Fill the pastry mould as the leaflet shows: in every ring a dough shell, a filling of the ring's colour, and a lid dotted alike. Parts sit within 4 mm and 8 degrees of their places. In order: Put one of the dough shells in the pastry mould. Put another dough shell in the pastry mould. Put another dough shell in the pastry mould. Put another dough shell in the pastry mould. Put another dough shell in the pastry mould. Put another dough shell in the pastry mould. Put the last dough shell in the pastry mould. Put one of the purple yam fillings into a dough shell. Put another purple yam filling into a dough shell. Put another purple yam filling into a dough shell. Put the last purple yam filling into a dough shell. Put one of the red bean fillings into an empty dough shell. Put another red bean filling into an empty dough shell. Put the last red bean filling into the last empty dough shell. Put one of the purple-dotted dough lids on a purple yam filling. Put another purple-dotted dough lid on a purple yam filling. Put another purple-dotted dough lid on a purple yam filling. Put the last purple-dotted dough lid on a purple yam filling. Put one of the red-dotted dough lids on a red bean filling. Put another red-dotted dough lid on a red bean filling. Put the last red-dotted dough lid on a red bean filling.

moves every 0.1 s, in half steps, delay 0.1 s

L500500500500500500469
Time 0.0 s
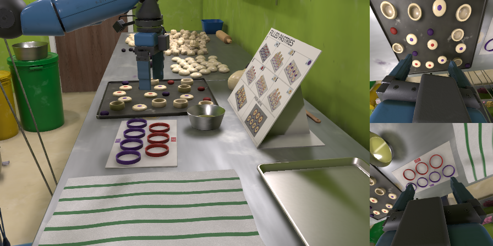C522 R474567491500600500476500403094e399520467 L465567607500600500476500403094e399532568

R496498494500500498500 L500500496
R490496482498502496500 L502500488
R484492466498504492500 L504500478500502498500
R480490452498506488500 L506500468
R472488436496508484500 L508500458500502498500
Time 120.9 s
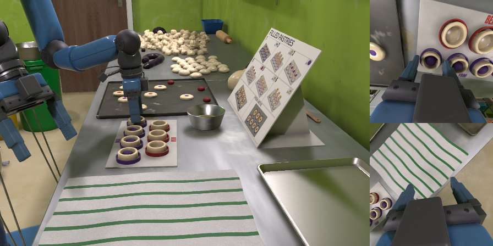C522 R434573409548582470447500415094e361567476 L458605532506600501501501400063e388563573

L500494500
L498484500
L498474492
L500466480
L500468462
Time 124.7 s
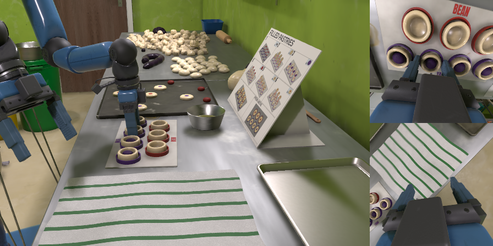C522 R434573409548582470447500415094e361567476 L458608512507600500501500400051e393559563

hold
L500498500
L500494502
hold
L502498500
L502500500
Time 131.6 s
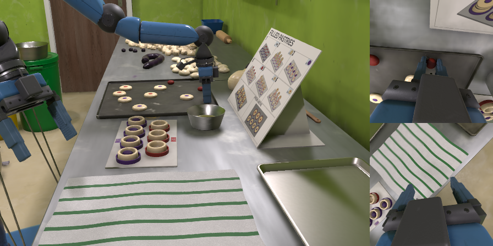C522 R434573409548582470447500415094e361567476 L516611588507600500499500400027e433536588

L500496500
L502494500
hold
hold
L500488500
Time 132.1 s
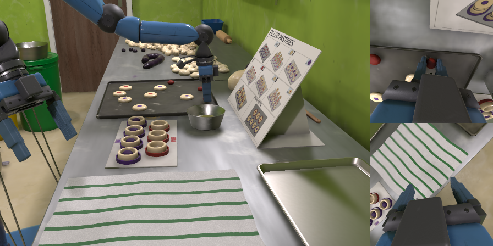C522 R434573409548582470447500415094e361567476 L516610588507600500499500400027e433536588

L498474498
L494464486
L488458470500502500500
L480460448
L474466428500504500500
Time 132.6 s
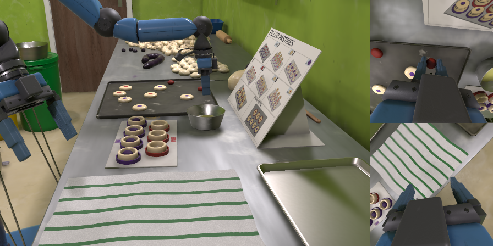C522 R434573409548582470447500415094e361567476 L514601583508600500498500400027e430539586

L468470416
L464474408500504502500
L464482404500504502500
L464486404500504500500
L464488402500506500500
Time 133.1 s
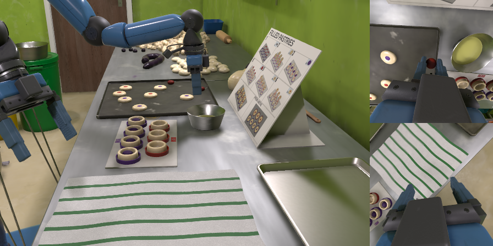C522 R434573409548582470447500415094e361567476 L505594558508600500494500400027e423545576

L464490402
L462492404500504502500
L464494402498506500500
L464496402498506500500
L462498404500504500500
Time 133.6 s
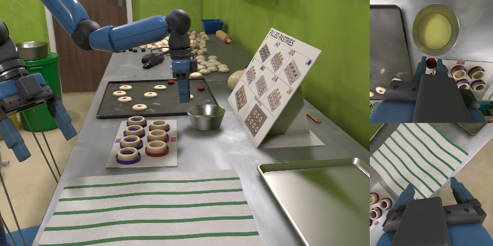C522 R434573409548582470447500415094e361567476 L493592528508600499489500401027e417546562

L464498402500504500500
L464500402498506500500
L464502402
L464504404500504500500
L466506412500504500500
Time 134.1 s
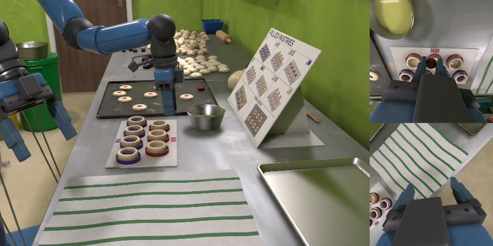C522 R434573409548582470447500415094e361567476 L483593501508600499485500401027e415542549

L470508422500504500500
L476510436498504500500
L482510450
L488510466500502500500
L492510478
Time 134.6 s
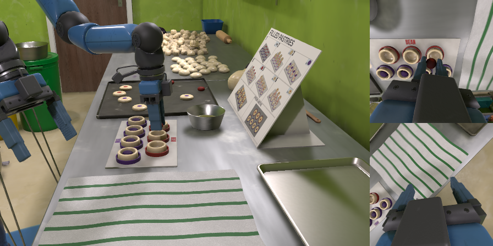C522 R434573409548582470447500415094e361567476 L477595485508600499483500402027e414537541

L496506490
L498504496
hold
L500502500
hold
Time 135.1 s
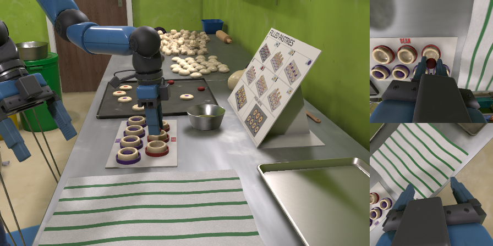C522 R434573409548582470447500415094e361567476 L476597483508600499482500402027e414535539

hold
hold
L500506500
L498514500
L498524500
L500530500
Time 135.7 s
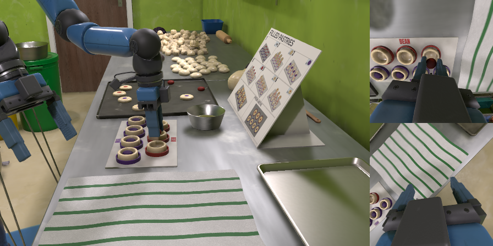C522 R434573409548582470447500415094e361567476 L476599483508600499482500402027e414535539

L500524500498500500500
L500514502
L500510502
L500508500
hold
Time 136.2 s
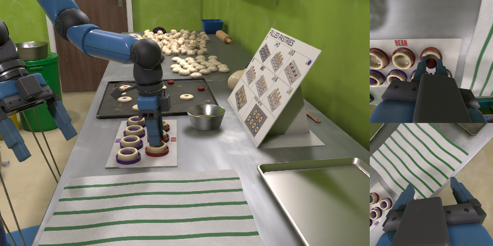C522 R434573409548582470447500415094e361567476 L476605483507600498482500402027e414535539

hold
hold
hold
L500500500500500500516
hold
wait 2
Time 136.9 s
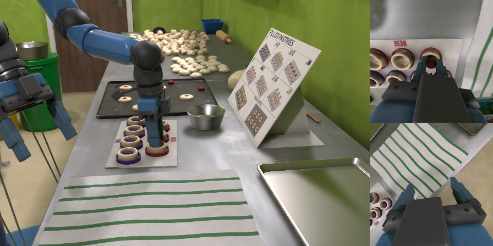C522 R434573409548582470447500415094e361567476 L476605483507600498482500402042e415535539

hold
hold
L500496502
L500486502
L500476506
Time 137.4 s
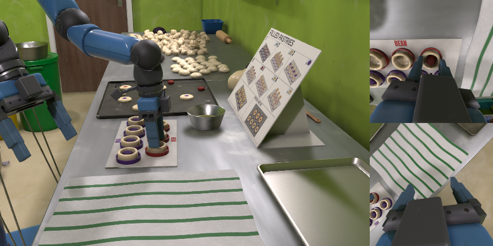C522 R434573409548582470447500415094e361567476 L476604483508600498482500402043e414535539

L504472524
L510472544
L516474566500498502500
L520478584500496502500
L524482596500496500500
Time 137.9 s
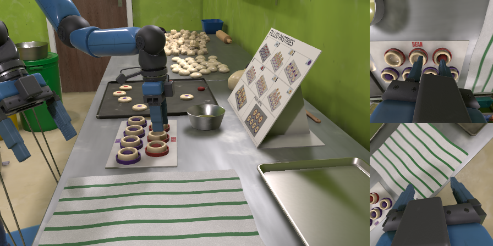C522 R434573409548582470447500415094e361567476 L480596498507600498484499401043e413543548

L526486604502496500500
L526488606502496500500
L526490606500496500500
L526492606500496500500
L526494606502496500500
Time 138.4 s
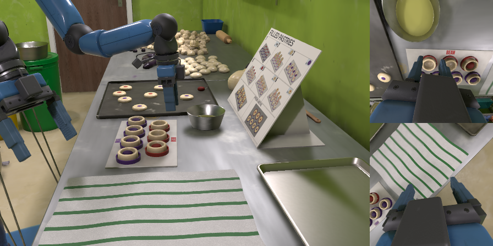C522 R434573409548582470447500415094e361567476 L487593527507600498487499401043e413549563

L528496606502496500500
L526496606502496502500
L526496606500496500500
L527498608500496500500
L527500608502496500500
